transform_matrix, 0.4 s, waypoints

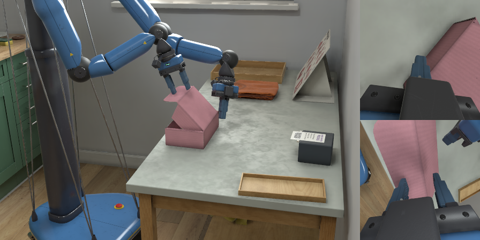R 488 34 957, 36 5 -93, 92 12 37, 51. L 636 98 841, 4 -41 -91, -76 -60 24, 0. Base. Camera 1263 -1583 1530, -41 84 -37, 90 43 -3
right matrix: -0.134 0.922 0.363 0.488 0.991 0.123 0.054 0.034 0.005 0.367 -0.930 0.957; gripper: 0.051
left matrix: 0.648 -0.761 0.038 0.636 -0.684 -0.602 -0.412 0.098 0.336 0.241 -0.910 0.841; gripper: 0.000
base: 0.000 0.000 0.000

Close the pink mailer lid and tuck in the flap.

right matrix: -0.132 0.920 0.370 0.490 0.991 0.120 0.054 0.034 0.005 0.374 -0.928 0.956
left matrix: 0.601 -0.799 -0.013 0.625 -0.728 -0.540 -0.423 0.065 0.331 0.263 -0.906 0.817
base: 0.000 0.000 -0.001
